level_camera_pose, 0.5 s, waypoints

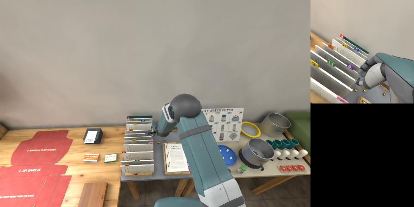R -19 836 551, -22 98 -1, -4 0 100, 13, tips 15 33 124, 21 61 125, 5 61 125. Base. Camera 1028, 0 70 72, 100 0 0
R495709388478598499496500600013t500500500i500500500m500500500 B500500500

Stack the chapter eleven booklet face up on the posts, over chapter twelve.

R495719387478598499496500600013i500500499m500499500 B500500501
